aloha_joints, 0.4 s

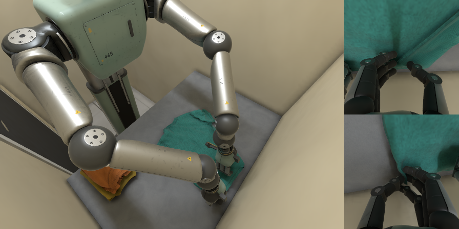R joints 81 15 -111 59 -49 -5 49, 709 -102 33, 31 10 -95, 3 99 12, 0, tips 0 -2 144, 23 13 144, 0 15 149, -23 -8 143. L joints 82 1 -113 55 -61 -12 55, 682 46 36, 31 9 -95, 1 99 10, 22, tips 0 21 145, 23 -19 147, 0 -19 146, -23 -19 147. Torso joints 790. Base. Camera 650 -291 785, -38 42 -82, 76 65 -2
[1.432, 0.024, -1.974, 0.952, -1.056, -0.205, 0.954, 0.17, 0.000, 0.021, 0.145, 0.023, -0.019, 0.147, 0.000, -0.019, 0.146, -0.023, -0.019, 0.147, 1.421, 0.258, -1.935, 1.027, -0.858, -0.083, 0.863, 0.00, 0.000, -0.002, 0.144, 0.023, 0.013, 0.144, 0.000, 0.015, 0.149, -0.023, -0.008, 0.143, 0.790, 0.000, 0.000, 0.000]

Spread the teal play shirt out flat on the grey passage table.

[1.429, 0.007, -1.972, 0.935, -1.060, -0.203, 0.954, 0.18, 0.000, 0.021, 0.145, 0.023, -0.019, 0.147, 0.000, -0.019, 0.146, -0.023, -0.019, 0.147, 1.421, 0.257, -1.935, 1.026, -0.858, -0.083, 0.863, 0.00, 0.000, 0.009, 0.138, 0.023, 0.013, 0.144, 0.000, -0.001, 0.143, -0.023, -0.008, 0.143, 0.790, 0.000, 0.000, 0.000]
